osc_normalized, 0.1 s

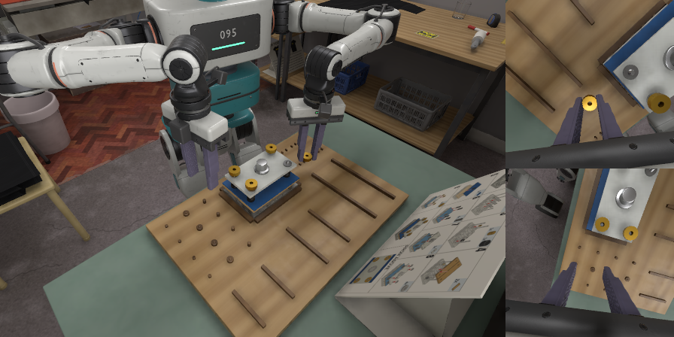R 441 -221 153, 0 0 -100, 94 34 0, 50. L 435 81 78, 0 0 -100, -38 -92 0, 26. Base. Camera 890 -369 619, -62 38 -69, 51 86 1

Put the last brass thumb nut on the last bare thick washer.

[0.000, 0.000, 0.000, 0.000, 0.000, 0.000, 0.21, 0.019, -0.081, 0.105, 0.002, -0.001, 0.082, 0.65, 0.000, 0.000, 0.000]
